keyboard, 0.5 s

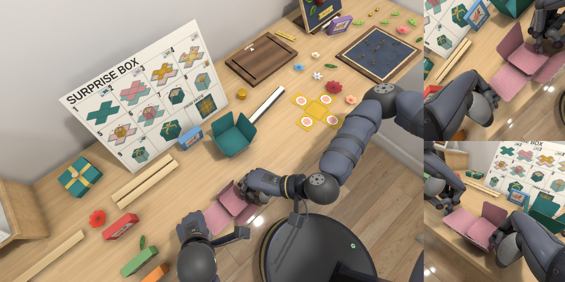R 57 637 100, -39 89 -24, -77 -17 62, 0, tips 21 44 80, 17 47 124, 6 44 75, -10 40 66, -22 39 59. L -59 636 1, 13 97 -23, 41 -26 -87, 0, tips 21 -44 81, 17 -47 124, 6 -43 75, -10 -40 66, -23 -39 60. Base. Camera 653, -6 91 41, 100 6 0

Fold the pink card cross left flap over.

R> d4 r11 w9 q2 index 1 -6 -3 L> a2 i2 q1 l1
